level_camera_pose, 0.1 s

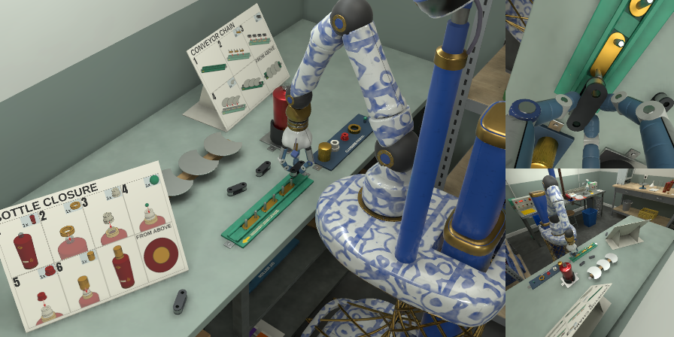R 128 1190 1442, 1 100 -1, -79 1 61, 20, tips 0 -20 146, 14 10 145, -14 10 145. Base. Camera 1253, 0 64 77, 100 0 0
R532798611501600499421501561020t500500500i500500500m500500500 B500500500

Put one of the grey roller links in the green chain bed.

R532798610501600499421501562005t500506498i498497498m505493497
